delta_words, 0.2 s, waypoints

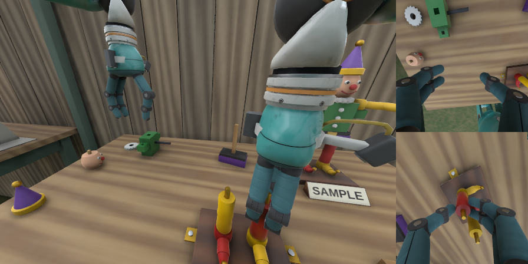R 100 173 142, -2 100 0, -54 -1 -84, 22, tips 0 -20 145, 12 19 146, -12 18 146. L -167 82 333, -1 100 -5, 93 0 -36, 63, tips 0 41 146, 12 -39 147, -12 -39 146. Base. Head 25 22. Camera 1058, 0 38 93, 100 0 0

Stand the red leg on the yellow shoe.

R right 1 up 1 open 25t500485500i500515500m500516500 L right 47 down 14 away 14 tipnear 3 ccw 17 tipleft 1 open 1t500500500i500500500m500500500 B500500500 E499500
